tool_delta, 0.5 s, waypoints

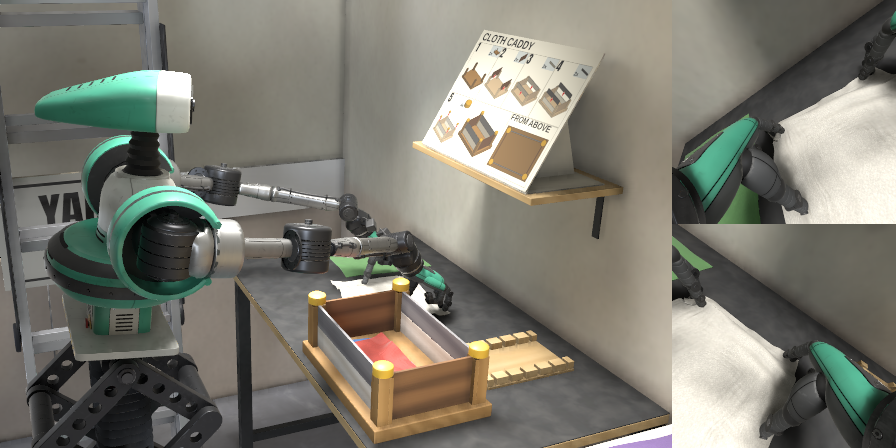R 224 843 1763, -7 99 9, 92 3 39, 96, tips 15 -12 123, 24 104 125, 7 107 125, -10 40 66, -21 39 59. L 145 843 1943, 0 99 -11, -93 -4 -37, 96, tips 15 12 123, 24 -105 124, 6 -111 124, -10 -41 66, -22 -39 59. Base. Camera 1660, 1 34 94, 100 -2 0

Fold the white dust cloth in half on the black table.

R500502503502500500500t500500500i500501500m499491502r500500500l500500500 L499497504499499499500t500500500i501499500m500508502r500500500l500500500 B500500500
